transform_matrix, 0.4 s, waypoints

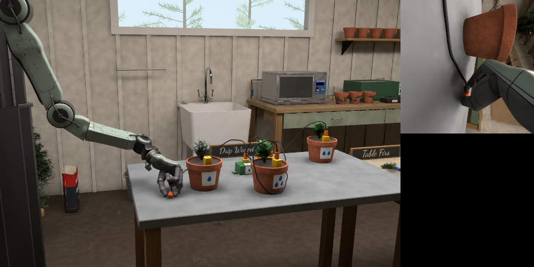R 565 273 15, 45 -62 -64, 84 53 8, 7, tips 17 37 149, 21 74 150, 8 52 90, -14 48 79. Base. Camera 1406 -779 543, -54 81 -21, 83 56 0
matrix: -0.293 0.842 0.452 0.565 0.574 0.533 -0.621 0.273 -0.764 0.077 -0.640 0.015; gripper: 0.007; thumb: 0.017 0.037 0.149; index: 0.021 0.074 0.150; middle: 0.008 0.052 0.090; ring: -0.014 0.048 0.079
base: 0.000 0.000 0.000

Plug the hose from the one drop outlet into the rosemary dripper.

matrix: -0.294 0.843 0.450 0.565 0.573 0.532 -0.623 0.272 -0.765 0.075 -0.640 0.015; gripper: 0.000; thumb: 0.020 0.046 0.147; index: 0.023 0.064 0.148; middle: 0.008 0.053 0.088; ring: -0.014 0.049 0.079
